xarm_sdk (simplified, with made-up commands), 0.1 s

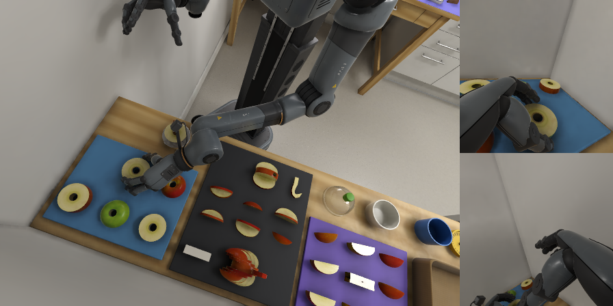R 399 -64 250, 56 74 -37, 81 -40 44, 96, tips 17 -13 122, 29 106 123, 6 107 125, -18 107 121. L 620 129 34, 39 -66 -64, -89 -44 -10, 69, tips 17 -3 124, 27 -86 125, 6 -91 125, -13 -40 66. Base. Camera 606 386 660, -34 -21 -92, -77 63 15
right.set_servo_cartesian([398.6, -64.3, 250.3, 129.9, -55.1, 108.2])
right.set_gripper_position(850)
right.move_thumb(16.8, -12.7, 121.9)
right.move_index(29.1, 106.0, 123.5)
right.move_middle(5.6, 107.0, 124.6)
right.move_ring(-18.0, 106.8, 121.1)
left.set_servo_cartesian([619.8, 129.0, 34.3, -170.9, -49.7, -71.0])
left.set_gripper_position(615)
left.move_thumb(16.9, -2.7, 123.7)
left.move_index(27.2, -86.4, 124.8)
left.move_middle(5.6, -90.8, 124.7)
left.move_ring(-13.1, -40.2, 66.5)
base.move(0.0, 0.0, 0.0)

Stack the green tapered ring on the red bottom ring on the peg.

right.set_servo_cartesian([398.8, -64.2, 250.3, 130.0, -55.1, 108.2])
left.set_servo_cartesian([620.0, 129.1, 34.0, -171.1, -49.7, -70.8])
left.set_gripper_position(454)
left.move_thumb(17.0, -11.9, 123.8)
left.move_index(27.1, -82.6, 124.8)
left.move_middle(5.6, -85.0, 123.7)
left.move_ring(-13.1, -40.2, 63.5)
